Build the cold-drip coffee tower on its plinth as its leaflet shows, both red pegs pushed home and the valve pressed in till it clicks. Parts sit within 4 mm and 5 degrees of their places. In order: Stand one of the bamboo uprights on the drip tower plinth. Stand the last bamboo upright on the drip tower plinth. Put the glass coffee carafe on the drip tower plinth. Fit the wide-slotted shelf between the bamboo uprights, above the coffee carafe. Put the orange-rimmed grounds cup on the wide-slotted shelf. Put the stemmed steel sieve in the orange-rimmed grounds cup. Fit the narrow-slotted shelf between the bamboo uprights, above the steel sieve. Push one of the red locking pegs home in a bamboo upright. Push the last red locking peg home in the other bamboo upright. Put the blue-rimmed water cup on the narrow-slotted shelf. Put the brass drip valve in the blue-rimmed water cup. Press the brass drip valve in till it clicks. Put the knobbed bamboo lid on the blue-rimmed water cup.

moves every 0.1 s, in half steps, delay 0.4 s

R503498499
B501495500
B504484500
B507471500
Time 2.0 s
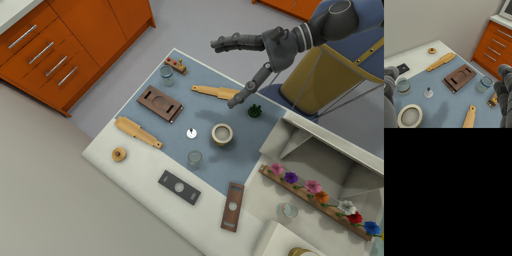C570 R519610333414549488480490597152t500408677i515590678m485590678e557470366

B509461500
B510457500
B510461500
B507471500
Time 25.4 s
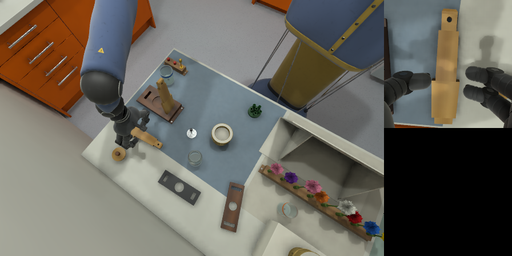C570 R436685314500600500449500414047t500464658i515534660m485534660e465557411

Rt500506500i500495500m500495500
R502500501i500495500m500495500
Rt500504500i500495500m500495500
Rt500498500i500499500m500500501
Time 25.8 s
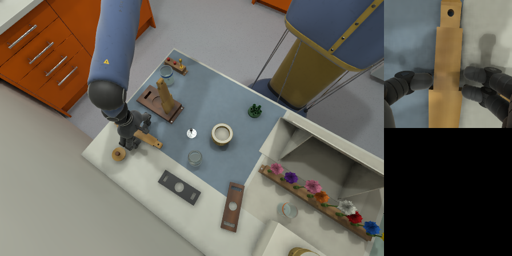C570 R436692314500600500449500414040t500468658i515530660m485530660e464560409

Rt500502499i500498499m500498499
Rt500502498
Rt500503499i500497499m500497499
Rt500504499
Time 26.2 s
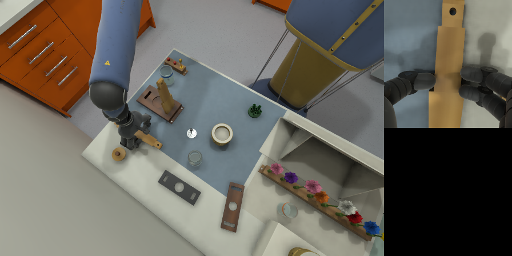C570 R435693314500600500449500414034t500470658i515526660m485527660e464561409

R503496499i500496499m500496499
R503494499
Rt500505498i500495498m500495498
R503494502
R503494502t500507497i500494498m500494498
hold
R503494499t500508497i500493498
R503494499
R503492499t500509496i500493497m500493497
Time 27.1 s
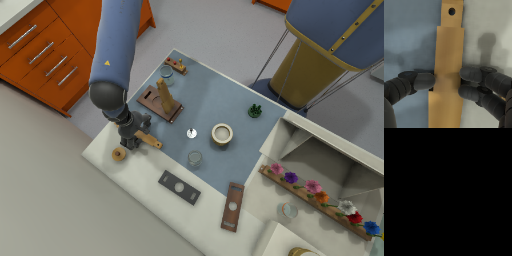C570 R436692314500600500449500414033t500470659i515526660m485526660e464560410

hold
R502494501t500511495i500491497m500492497
R502494501
hold
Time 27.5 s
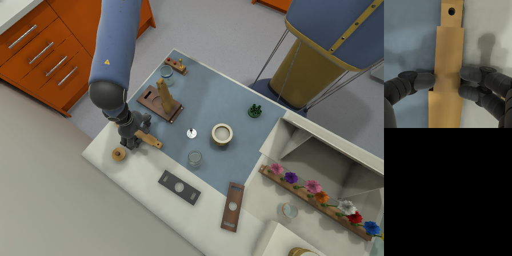C570 R436692314500600500449500414033t500470659i515525660m485526660e464560410

R503490499
R502476501t500512494i500491496m500491496
R502460501
R504454500
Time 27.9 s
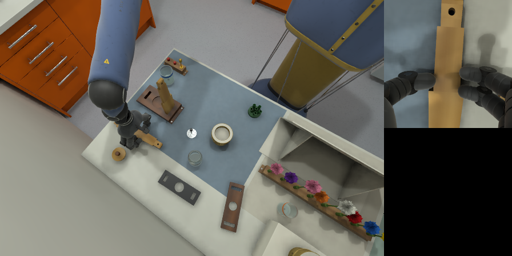C570 R435691314500600500449500414033t500471659i515525661m485526661e464560410

R504458500
R503472499e504488493
hold
hold
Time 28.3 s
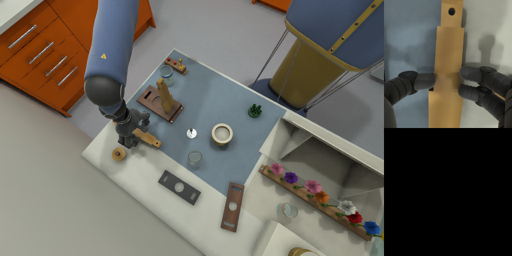C570 R436685314500600500449500414033t500471659i515525661m485526661e464557411

hold
hold
hold
R503494502
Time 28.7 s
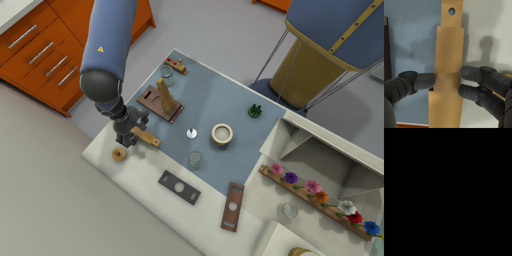C570 R436682314500600500449500414033t500471659i515525661m485526661e465554411

hold
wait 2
R503488502494500499500
R504476505487500499500
R504464514477502501500
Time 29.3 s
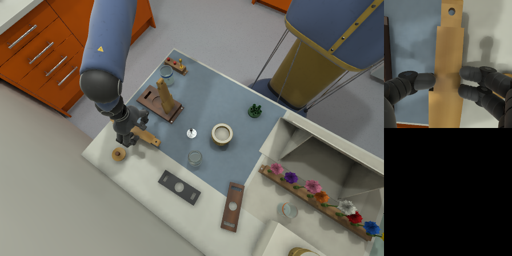C570 R436682314500600500449500414033t500471659i515525661m485526661e465554412

R505456519470502499500
R508452527466504499500
R510452531463504497500e482514642
R510452535461504496500
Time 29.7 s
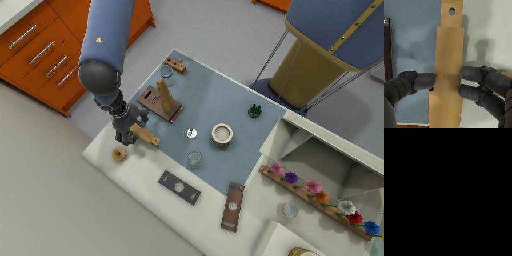C570 R436678315500600492449493414033t500471659i515525661m485526661e462554422

R510452540461506496500
R508452546461508496500
R505452553462510495500
R501448560463510488500
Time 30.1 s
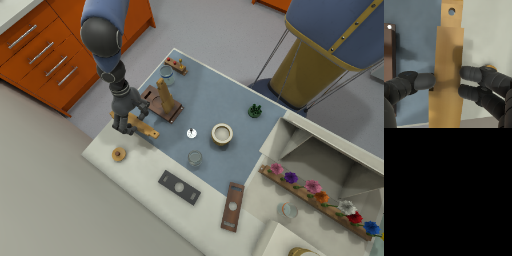C570 R437669320500594467447472420033t500471659i515525661m485526661e459555451

R498444565465510485500e530536643
R492446567469506478500e533528622
R488450562476502470500
R483460555480498466500
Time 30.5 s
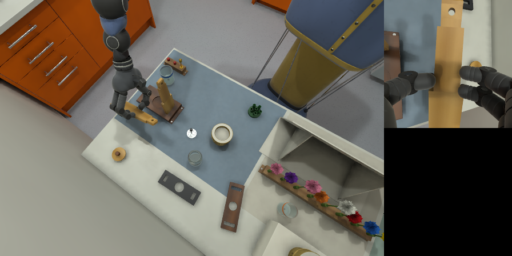C570 R438659330499582443440455434033t500471659i515525661m485526661e462563483

R482468545484494463500
R481476538488490464500
R482478531490486465500
R485482526490484465500
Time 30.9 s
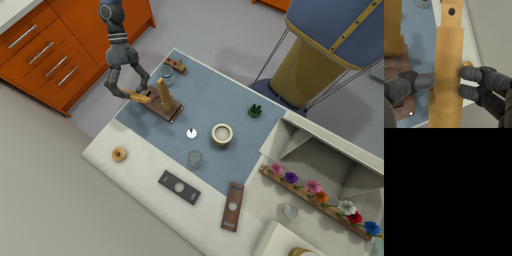C570 R436649343511570429429456445033t500471659i515525661m485526661e468567503

R485488523490484465500
R486490520489484466500
R487494518491482467500
R489496515491482467500
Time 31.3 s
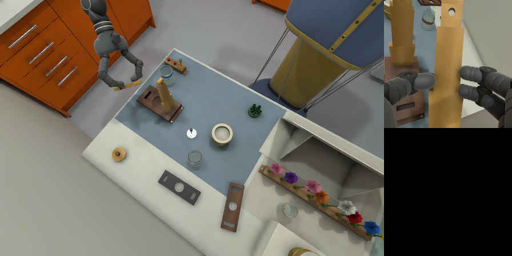C570 R433645350534558426424470442033t500471659i515525661m485526661e468570505

R490498513491480467500
R491500511488480468500
R492502509488480468500
R497508510490480469500
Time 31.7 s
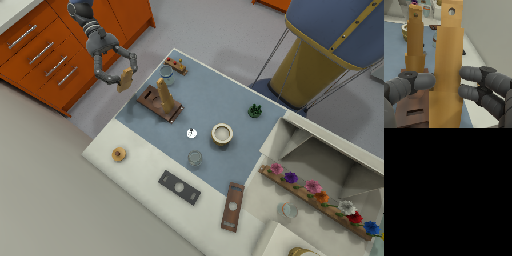C570 R430644354555542428426484435033t500471659i515525661m485526661e466574498

R500510509489480471500e484536427
R503514506491480472500e488542431
R506514506491482475500e490544432
R508512502493486480500
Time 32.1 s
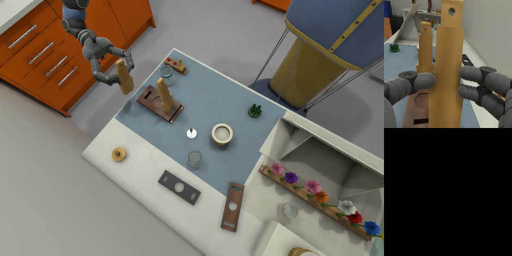C570 R429644356572522434433494426033t500471659i515525661m485526661e462579485

R509510500493492487500
R506504501497496494500
hold
hold
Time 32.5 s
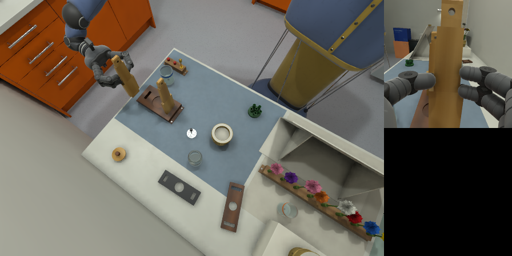C570 R429647358582504442442500418033t500471659i515525661m485526661e460586474

hold
hold
hold
R504496497
hold
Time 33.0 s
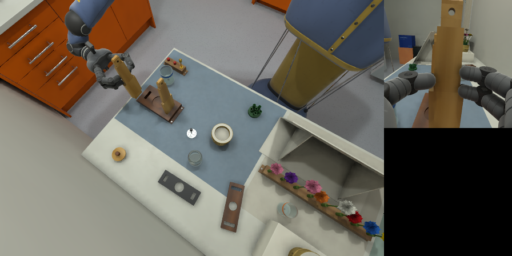C570 R429648358583501444444501417033t500471659i515525661m485526661e460588472

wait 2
R519500506
R534502512
R540504518
R541506516500502500500
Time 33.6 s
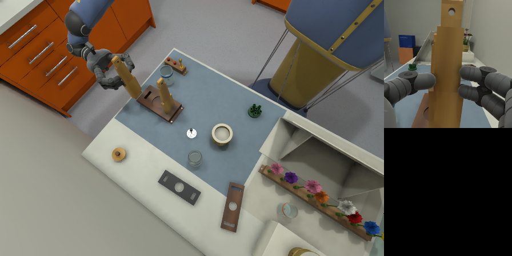C570 R429648358583501444444501417033t500471659i515525661m485526661e460588472

R531512510
R517518507
R506520501
R504518500
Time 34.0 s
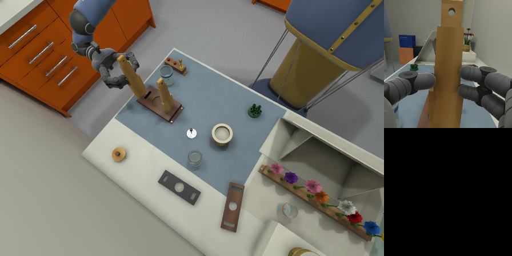C570 R436649360583501444444501417033t500471659i515525661m485526661e461589480

R503514499
R502514501
R503516499
R504518500
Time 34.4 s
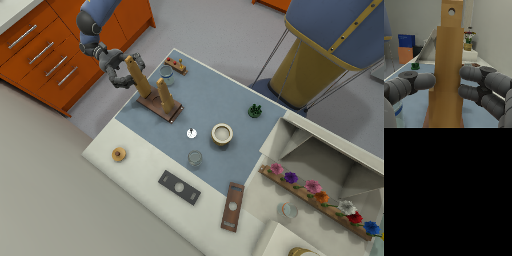C570 R439653361582501443443501418033t500471659i515525661m485526661e462591480

R504512500
hold
R503498499500500500500
hold
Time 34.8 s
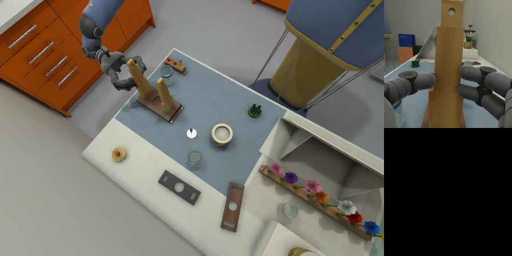C570 R439657361582501443443501418033t500471659i515525661m485526660e461593479

Rt500509496i500493497m500493498
Rt500503498i500498499m500498499
Rt500499500i500501500m500501500
Rt500498500i500502500m500502500
Rt500496500i500504500m500504500
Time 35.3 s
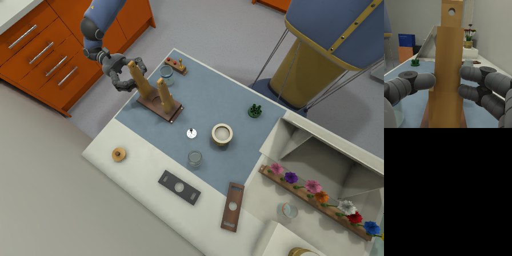C570 R439659361582501443443501418033t500471659i515525661m485526661e461593478

Rt500495500i500506500m500505500
R504496500t500495500i500507500m500506500
Rt500497500
Ri500503499
Rt500500499
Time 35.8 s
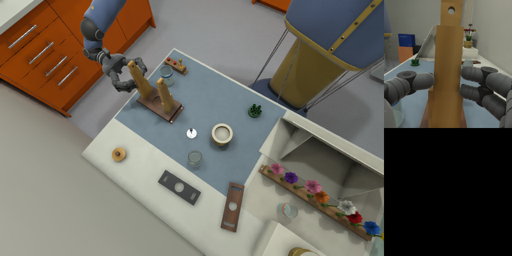C570 R439659361582501443443501418040t500467659i515529661m485529661e461593478

hold
Rt500501500
hold
R502496501
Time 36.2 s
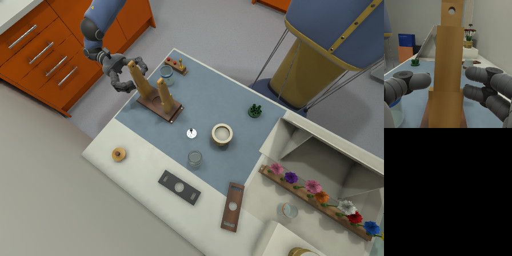C570 R439659361582501443443501418047t500465658i515534660m485534661e461593478

R491492508
R477488517t500498503i500505507m500505506
R463476525503502504500t500493512i500509517m500509516
R458460529505506507500t500489517i500508515
R469438526509510517500m500504509
R484424516513516526500t500495507i500504504m500504504
R494418506516518532500t500498502
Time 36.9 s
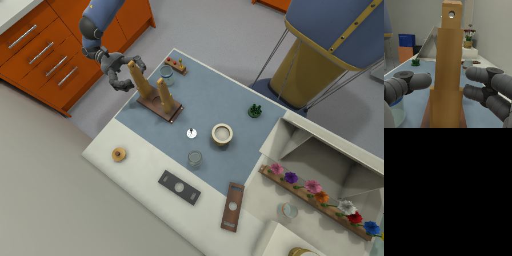C570 R435658364582501443443501418050t500464660i515537664m485537664e461591478

R499426502518518533500
R501434498518518533500t500499499
R505440496518518533500
R507444495516518532500e523442549
